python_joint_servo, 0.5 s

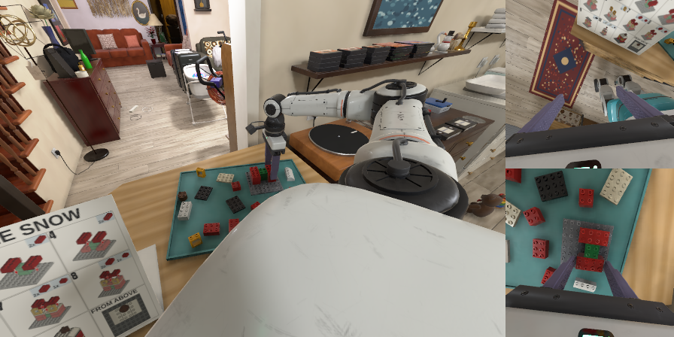R joints 75 96 -89 91 91 -76 -46, 329 -596 52, 0 0 -100, 66 -75 0, 72. L joints -2 128 45 119 -37 99 -130, 269 258 382, 0 0 -100, 0 -100 0, 128. Torso joints 373. Base. Head -60 40. Camera 112 -74 532, 38 -66 -65, -87 -50 0
right.servo_j([1.307, 1.670, -1.546, 1.587, 1.595, -1.332, -0.808])
right.gripper.move(0.072)
left.servo_j([-0.041, 2.231, 0.777, 2.082, -0.642, 1.729, -2.261])
left.gripper.move(0.128)
torso.move(0.373)
base.move(0.000, 0.000, 0.000)
head.move(-1.051, 0.701)

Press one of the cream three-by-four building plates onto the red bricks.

right.servo_j([1.325, 1.681, -1.508, 1.600, 1.594, -1.386, -0.813])
right.gripper.move(0.068)
head.move(-1.049, 0.701)
